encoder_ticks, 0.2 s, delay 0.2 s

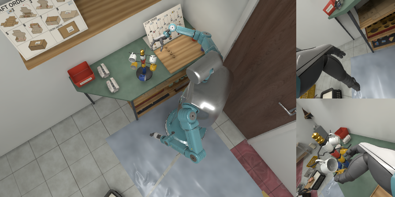R joints 41 54 -32 81 112 -63 24, 511 -258 1068, -26 88 -41, 94 14 -30, 69, tips 16 5 125, 24 89 126, 7 89 125. L joints -46 33 1 108 6 -21 27, 189 360 734, 0 0 -100, -100 0 0, 96, tips 15 12 123, 21 -106 124, 4 -106 125. Torso joints 390. Base. Camera 57 673 2586, 19 -31 -93, -89 -46 -3
2520,2659,1684,2964,3326,1326,2324,69,16,5,125,24,89,126,7,89,125,1524,2422,2056,3280,2121,1809,2353,96,15,12,123,21,-106,124,4,-106,125,390,0,0,2048

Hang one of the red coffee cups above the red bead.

2353,2895,1720,3150,3281,1464,2444,70,15,4,125,24,89,126,7,88,125,1524,2422,2056,3280,2121,1809,2353,96,15,12,123,21,-106,124,4,-106,125,390,0,0,2048
